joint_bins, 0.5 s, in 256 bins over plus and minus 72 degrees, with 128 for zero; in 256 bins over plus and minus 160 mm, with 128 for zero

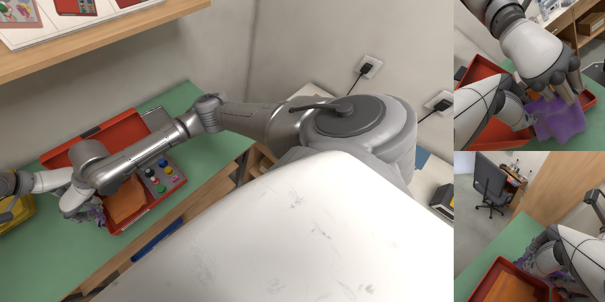R joints 56 14 -74 102 54 -53 3, 463 210 127, 0 7 -100, -2 100 7, 0, tips 17 42 134, 25 61 134, 7 56 137, -12 47 60. L joints 68 65 -90 112 102 -37 -41, 550 212 127, -1 6 -100, -2 100 6, 0, tips 16 -35 135, 26 -50 135, 9 -52 136, -11 -47 60. Torso joints 889. Base. Head -40 60. Camera 108 -40 711, 39 -33 -86, -64 -77 0

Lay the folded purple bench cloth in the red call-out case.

118 144 127 137 128 138 118 0 128 128 128 128 128 128 128 128 128 128 128 128 129 111 122 126 103 130 156 0 128 128 128 128 128 128 128 128 128 128 128 128 128 128 128 128 128 128
